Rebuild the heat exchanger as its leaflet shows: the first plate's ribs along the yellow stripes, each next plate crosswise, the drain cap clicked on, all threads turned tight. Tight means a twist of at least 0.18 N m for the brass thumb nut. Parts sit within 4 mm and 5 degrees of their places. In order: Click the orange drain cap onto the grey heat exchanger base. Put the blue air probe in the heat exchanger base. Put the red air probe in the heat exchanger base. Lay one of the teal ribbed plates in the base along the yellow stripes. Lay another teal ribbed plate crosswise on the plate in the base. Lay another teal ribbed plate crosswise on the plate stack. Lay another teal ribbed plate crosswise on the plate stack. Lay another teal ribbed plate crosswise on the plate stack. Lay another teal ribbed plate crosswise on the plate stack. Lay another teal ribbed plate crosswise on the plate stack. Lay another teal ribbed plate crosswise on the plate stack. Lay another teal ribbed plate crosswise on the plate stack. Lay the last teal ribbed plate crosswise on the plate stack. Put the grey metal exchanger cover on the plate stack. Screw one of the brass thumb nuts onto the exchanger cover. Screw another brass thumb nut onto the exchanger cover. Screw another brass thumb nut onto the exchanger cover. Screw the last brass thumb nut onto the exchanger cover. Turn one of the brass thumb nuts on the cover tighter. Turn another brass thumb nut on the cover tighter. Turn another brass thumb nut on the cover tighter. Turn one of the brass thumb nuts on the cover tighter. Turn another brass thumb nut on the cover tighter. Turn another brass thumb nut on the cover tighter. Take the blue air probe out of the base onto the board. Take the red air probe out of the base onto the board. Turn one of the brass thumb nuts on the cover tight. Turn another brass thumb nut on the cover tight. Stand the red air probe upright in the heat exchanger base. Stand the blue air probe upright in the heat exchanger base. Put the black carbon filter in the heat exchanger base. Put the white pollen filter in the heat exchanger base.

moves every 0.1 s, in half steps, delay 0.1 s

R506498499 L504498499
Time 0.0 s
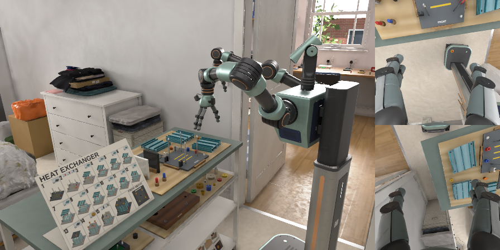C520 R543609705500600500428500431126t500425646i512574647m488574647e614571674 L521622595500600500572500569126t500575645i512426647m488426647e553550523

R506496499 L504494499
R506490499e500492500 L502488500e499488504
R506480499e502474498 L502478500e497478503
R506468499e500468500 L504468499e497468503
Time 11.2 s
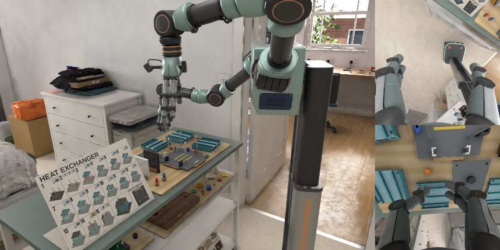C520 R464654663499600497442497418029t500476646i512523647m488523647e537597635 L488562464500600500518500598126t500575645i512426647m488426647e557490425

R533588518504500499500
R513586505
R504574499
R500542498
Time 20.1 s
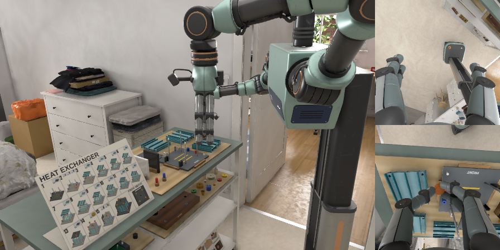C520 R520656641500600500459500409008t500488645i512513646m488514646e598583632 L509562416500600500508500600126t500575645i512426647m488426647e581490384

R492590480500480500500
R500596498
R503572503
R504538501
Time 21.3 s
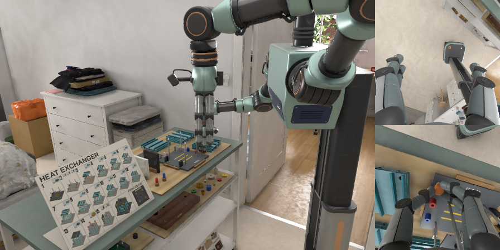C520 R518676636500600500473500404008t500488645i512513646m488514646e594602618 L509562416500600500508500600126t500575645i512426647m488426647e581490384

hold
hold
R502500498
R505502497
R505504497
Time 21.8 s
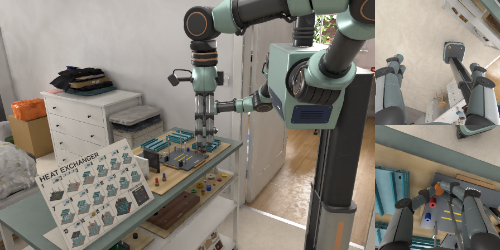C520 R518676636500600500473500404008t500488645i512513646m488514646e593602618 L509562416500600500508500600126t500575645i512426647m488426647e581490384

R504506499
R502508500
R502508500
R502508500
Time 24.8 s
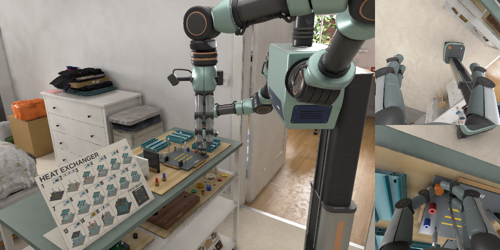C520 R518680636500600500473500404008t500488645i512513646m488513646e593604616 L509562416500600500508500600126t500575645i512426647m488426647e581490384

hold
R502498498
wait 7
Rt500518491i500487494m500486494
Rt500507497i500495498m500495498
Rt500499500i500501500m500501500
Rt500498500i500502500m500502500
Rt500497500i500503500m500503500
Rt500497500i500504500m500504500
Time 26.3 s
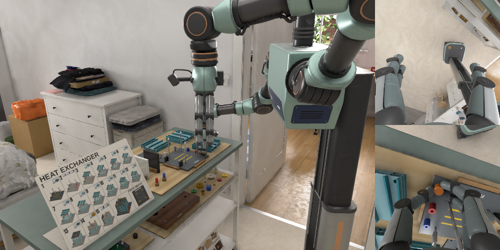C520 R518680636500600500473500404012t500485646i512514646m488515646e593604616 L509562416500600500508500600126t500575645i512426647m488426647e581490384

Rt500495500i500505500m500505500
hold
Ri500502500m500501500
hold
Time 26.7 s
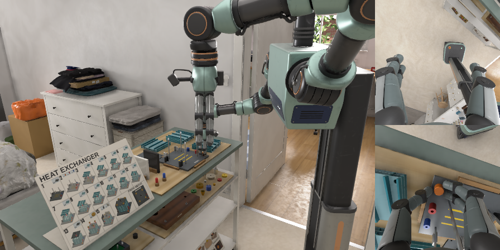C520 R518680636500600500473500404022t500480646i512519646m488519646e593604616 L509562416500600500508500600126t500575645i512426647m488426647e581490384

R500496500
R502478500
R502454498
R502428498
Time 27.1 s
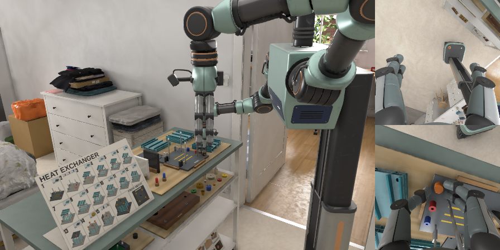C520 R518677636500600500473500404023t500479646i512520647m488519646e593603617 L509562416500600500508500600126t500575645i512426647m488426647e581490384

R502406498
R497394493500498500500
R487390483500496502500
R472400461498496502500
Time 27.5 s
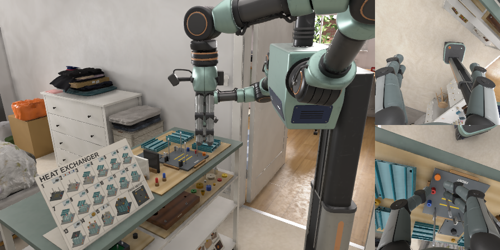C520 R517656635500600501474500403023t500479646i512520647m488519646e596592626 L509562416500600500508500600126t500575645i512426647m488426647e581490384

R454420439498494502500
R438448421500494502500
R432476411500494502500
R429498406500494502500
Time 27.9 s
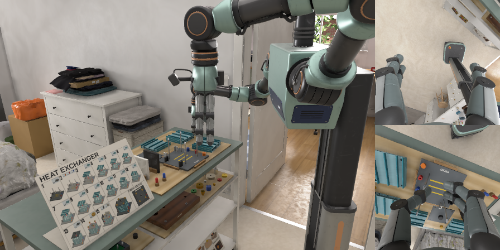C520 R506642621498600500478499402023t500479646i512520647m488519646e588595624 L509562416500600500508500600126t500575645i512426647m488426647e581490384

R429508406502494502500
R430510407502492502500
R430510407500492502500
R428514408500494500500
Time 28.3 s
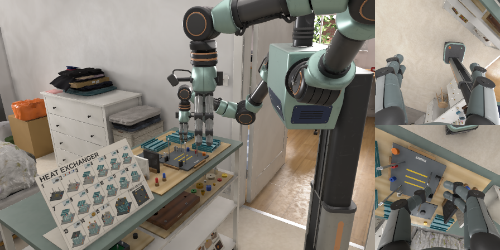C520 R490644601497600499483499401023t500479646i512520647m488519646e569611599 L509562416500600500508500600126t500575645i512426647m488426647e581490384

R430518411500494498500
R433532414500494498500
R440550421500494498500
R452572438500494500500
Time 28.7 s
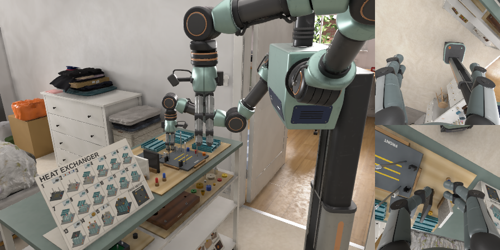C520 R474650581499600499488499401023t500479646i512520647m488519646e553612576 L509562416500600500508500600126t500575645i512426647m488426647e581490384

R465590455502494500500
R483586476
R494568490
R500540500500500500500
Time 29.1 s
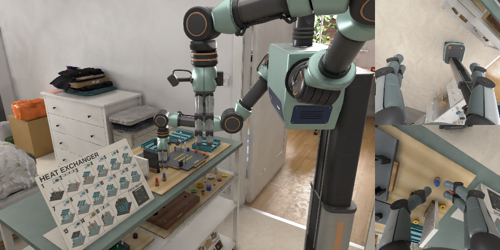C520 R467667572500600500491500400023t500479646i512520647m488519646e547609566 L509562416500600500508500600126t500575645i512426647m488426647e581490384

R502512502
hold
R503498503
hold
hold
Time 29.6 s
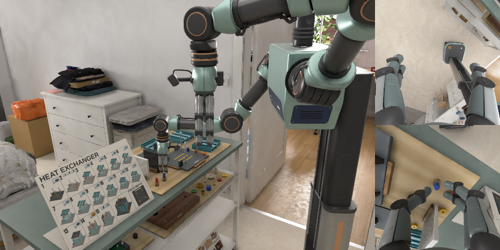C520 R467671573500600500491500400023t500479646i512520647m488519646e546609566 L509562416500600500508500600126t500575645i512426647m488426647e581490384

hold
R503498503
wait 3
R503516503
R501532504
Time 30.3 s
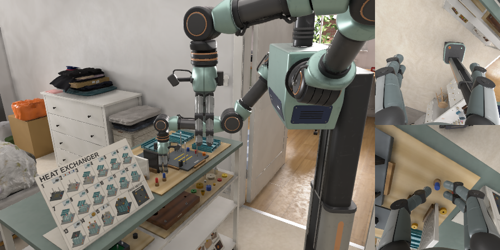C520 R467671573500600500491500400023t500479646i512520647m488519646e547609566 L509562416500600500508500600126t500575645i512426647m488426647e581490384

R502536502
R502530502
R502516500
hold
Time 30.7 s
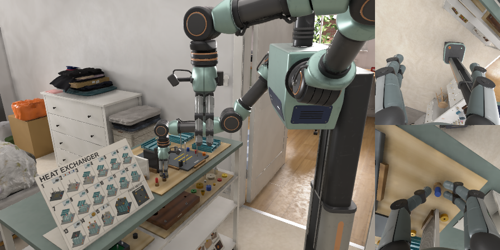C520 R467678573501600500491500400023t500479646i512520647m488519646e546608566 L509562416500600500508500600126t500575645i512426647m488426647e581490384

R502498500
hold
Rt500505500i500496500m500497500
Ri500495500m500496500
Rt500506500
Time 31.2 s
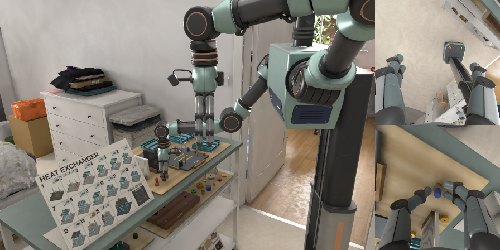C520 R467679573500600500491500400021t500480646i512519647m488519646e546608566 L509562416500600500508500600126t500575645i512426647m488426647e581490384

Rt500505500i500495500m500496500
Rt500504500i500495500m500496500
Rm500496500
Rt500503499i500499500m500499500
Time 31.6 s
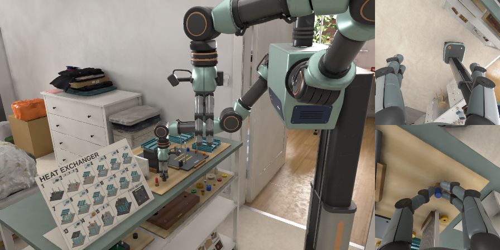C520 R467679573500600500491500400010t500487646i512513647m488514646e546608566 L509562416500600500508500600126t500575645i512426647m488426647e581490384

Rt500506498i500498499m500497499
R503494503
R505464507500502502500i500497499m500495498
R508434518500504502500
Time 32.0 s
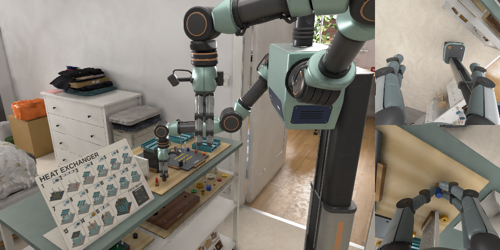C520 R467679573500600500491500400006t500489645i512510646m488514647e546608566 L509562416500600500508500600126t500575645i512426647m488426647e581490384

R521430552500508500500t500503499
R534442585498512498500m500496499
R542466606498512500500t500502499i500501500
R546484617500514500500
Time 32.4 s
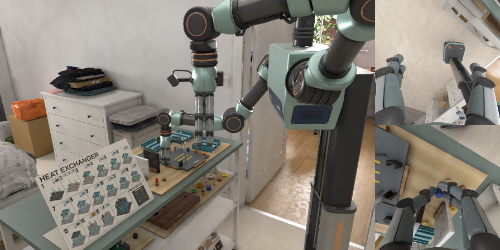C520 R471665583500600500486500401005t500489645i512508645m488514647e550611574 L509562416500600500508500600126t500575645i512426647m488426647e581490384

R545492619500514500500m500497499
R544492618500514500500m500496498
R544492614500516500500m500495498
R544490614500516500500
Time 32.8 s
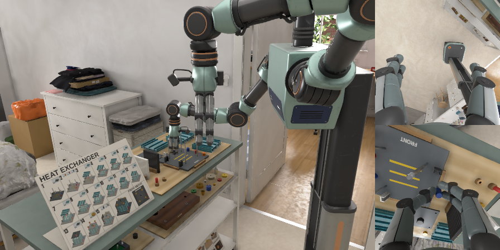C520 R480663609500600500476500403005t500489645i512509646m488514647e559610592 L509562416500600500508500600126t500575645i512426647m488426647e581490384

R544492614500514500500t500504499i500499500
R546494617500514500500
R545498612500514500500
R541508603500512500500
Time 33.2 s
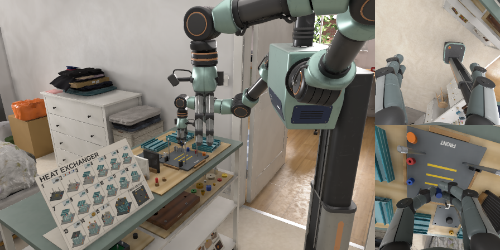C520 R490662634500600500464500407005t500489645i512509646m488514646e566603609 L509562416500600500508500600126t500575645i512426647m488426647e581490384

R529528572500510500500t500502499m500496499
R516544538i500501500
R506532511t500501499m500497499
R502510500
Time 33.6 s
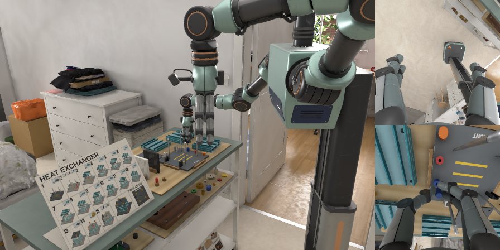C520 R496667651500600499458499409005t500489646i512509645m488514647e566598614 L509562417500600500508500600126t500575645i512426647m488426647e581490384

Rm500496499
Rt500503499m500495498
Rt500504499i500499500m500494498
hold
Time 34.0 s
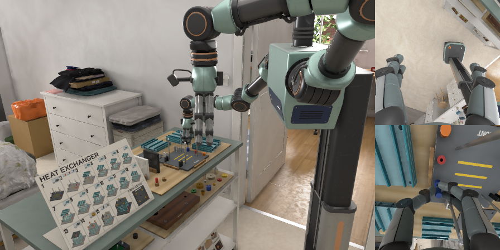C520 R496669651500600499458499409006t500489645i512509646m488514647e566598614 L509562416500600500508500600126t500575645i512426647m488426647e581490384

R502498498500502500500
Rm500495499
Rt500503499m500496499
Rt500502499i500501500
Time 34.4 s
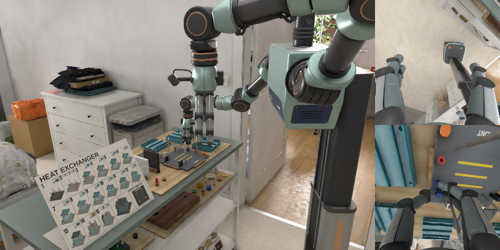C520 R496669651500600499457499410005t500489646i512509646m488514647e566599614 L509562416500600500508500600126t500575645i512426647m488426647e581490384

hold
Rt500501500m500497499
Ri500501501
R500500498
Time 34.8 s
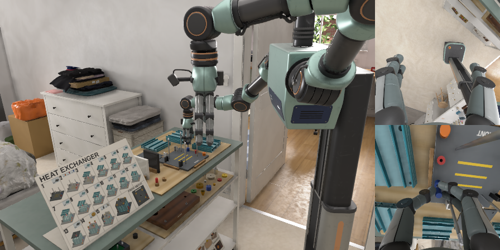C520 R496669651500600499457499410006t500489646i512509646m488514647e566599614 L509562416500600500508500600126t500575645i512426647m488426647e581490384

R500502498t500502499
R500504498
R500504500t500501499i500501500m500498499
R502504500
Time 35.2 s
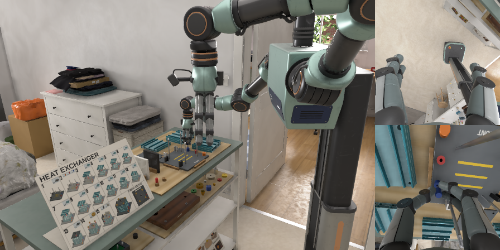C520 R496670651500600499457499410006t500489646i512510646m488514647e565599614 L509562416500600500508500600126t500575645i512426647m488426647e581490384

R502504498
R502504498t500502499i500500499m500497499
R502502498t500504499i500498499m500496499
R502502498t500505498m500495498
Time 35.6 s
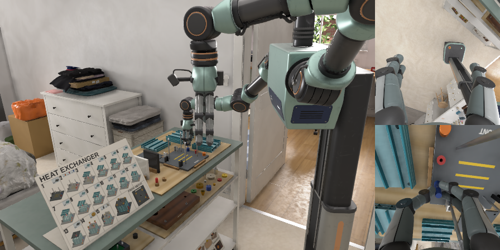C520 R496671651500600499457499410007t500488646i512511646m488514647e565599613 L509562416500600500508500600126t500575645i512426647m488426647e581490384

R502502498i500498499
hold
Ri500499500
Rm500494498
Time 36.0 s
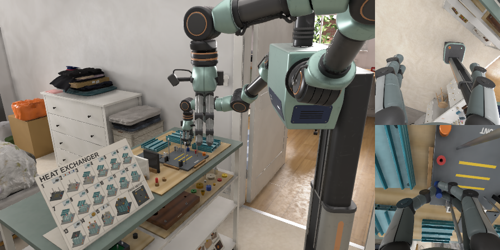C520 R496672651500600499457499410005t500489645i512509645m488514646e565599613 L509562416500600500508500600126t500575645i512426647m488426647e581490384

hold
R502500498
R502504500
R502508500
R504508501
R504508499t500503499m500495498
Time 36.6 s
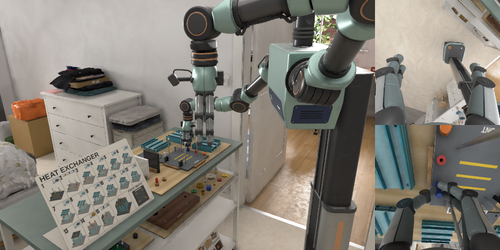C520 R496673651500600499457499410004t500489645i512508645m488514646e564599613 L509562416500600500508500600126t500575645i512426647m488426647e581490384

R504508499
R504506501t500502499
hold
hold
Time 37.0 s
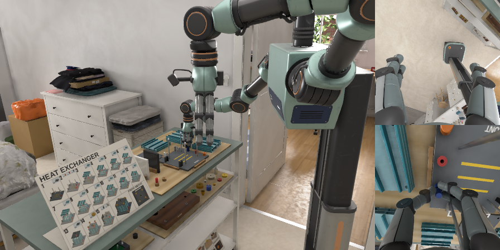C520 R496675651500600499457499410005t500489645i512508645m488514646e564599612 L509562416500600500508500600126t500575645i512426647m488426647e581490384

Rt500502499m500497499
Rt500501500m500499500
Rt500499500i500501500m500501500
Rt500498500i500503500m500502500
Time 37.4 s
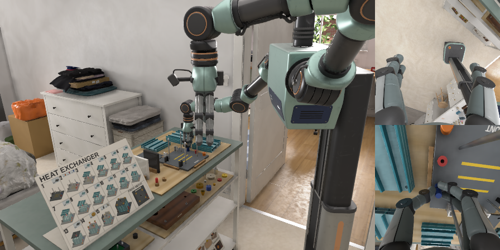C520 R496675651500600499457499410006t500488645i512508645m488514646e564599612 L509562416500600500508500600126t500575645i512426647m488426647e581490384

Rt500497500i500504500m500504500
Rt500496500i500505500m500505500
Rt500493500i500507501m500505500
Ri500507501m500502500
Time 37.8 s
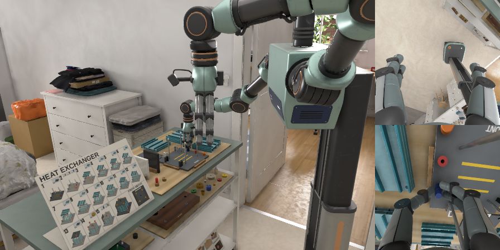C520 R496675651500600499457499410014t500485646i512513645m488518646e564599612 L509562416500600500508500600126t500575645i512426647m488426647e581490384

hold
hold
R502494498
R502478498i500501500
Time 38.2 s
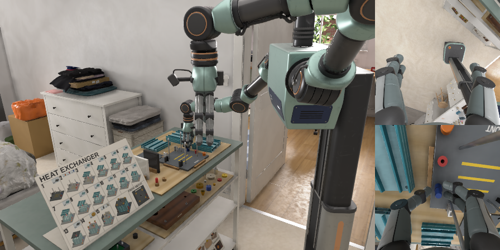C520 R496675651500600499457499410022t500480645i512518646m488520646e564599612 L509562416500600500508500600126t500575645i512426647m488426647e581490384

R499460494
R488444471500496500500
R478442440500492500500
R465462408500490500500
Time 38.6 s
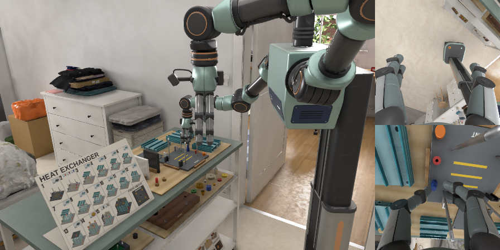C520 R494666647500600500459500409022t500480645i512519646m488519646e566599613 L509562416500600500508500600126t500575645i512426647m488426647e581490384

R457490388500490500500
R451500381500488500500
R451502381500486500500
R453502381500486500500
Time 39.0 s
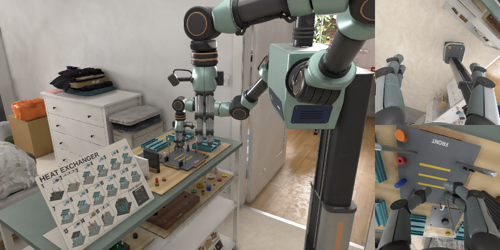C520 R485664623500600500467500406022t500480645i512519646m488519646e563605603 L509562416500600500508500600126t500575645i512426647m488426647e581490384

R455504381500486500500
R455504381500486500500
R454504383500486500500
R456502384500486500500
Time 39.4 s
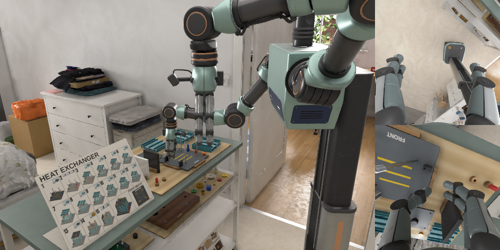C520 R474665597500600500477500403022t500480645i512519646m488519646e554610585 L509562416500600500508500600126t500575645i512426647m488426647e581490384

R454502383500486500500
R452504383500486502500
R457508390500488502500
R468522413500490500500
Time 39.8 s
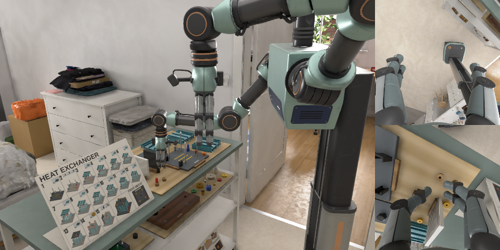C520 R464666572500600500487500401022t500480645i512519646m488519646e544607568 L509562416500600500508500600126t500575645i512426647m488426647e581490384

R480530444500494500500
R491522475
hold
hold
